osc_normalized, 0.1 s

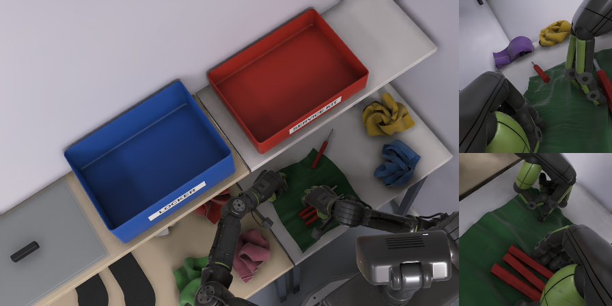R 371 -56 18, 0 5 -100, 100 10 0, 57, tips 15 11 124, 21 83 126, 4 83 126, -13 84 122, -28 85 109. L 486 -24 11, -8 -46 -89, -34 85 -41, 0, tips 21 -44 80, 17 -47 124, 7 -44 75, -10 -40 66, -22 -38 60. Base. Camera -57 321 1932, 36 -13 -92, -55 -83 -10

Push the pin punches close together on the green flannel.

[-0.008, -0.002, -0.005, 0.000, 0.000, 0.000, -0.18, 0.000, 0.000, 0.000, 0.000, 0.001, -0.006, 0.000, 0.000, 0.000, 0.000, 0.000, 0.000, 0.000, 0.000, 0.000, 0.000, 0.000, 0.000, 0.000, 0.000, 0.000, 1.00, 0.000, 0.000, 0.000, 0.000, 0.008, -0.001, 0.000, 0.000, 0.000, 0.000, 0.000, 0.000, 0.000, 0.000, 0.000, 0.000, 0.000, 0.000]
